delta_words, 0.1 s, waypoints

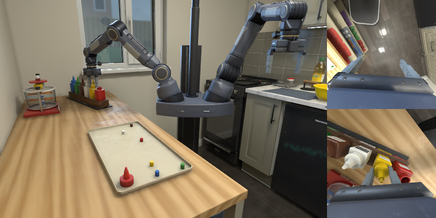R -487 253 1375, 0 100 0, 97 0 -26, 40. L 496 90 836, 0 100 0, 100 0 0, 110. Base. Camera 395, 0 29 96, 100 0 0

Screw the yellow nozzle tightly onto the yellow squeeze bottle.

R right 0 cw 39 close 9 L right 0 tipaway 0 B500500500
